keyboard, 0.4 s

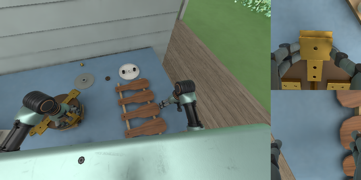R 237 670 266, 0 100 0, -99 0 -10, 126, tips 0 -75 146, 12 74 147, -12 74 147. L -364 600 165, -4 100 2, -50 0 -86, 52, tips 0 34 145, 12 -35 146, -12 -35 147. Base. Camera 750, 0 87 50, 100 0 0

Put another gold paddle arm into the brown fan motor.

L> f8 x15
